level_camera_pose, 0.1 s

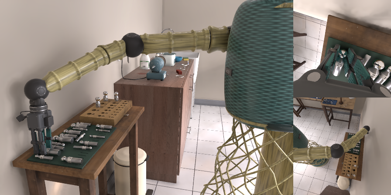R -407 480 833, 2 99 -13, 24 12 96, 24. Camera 510, 0 31 95, 100 0 0
R398620458502599487524512596024

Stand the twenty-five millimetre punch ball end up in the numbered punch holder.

R398619458502599487524512596000
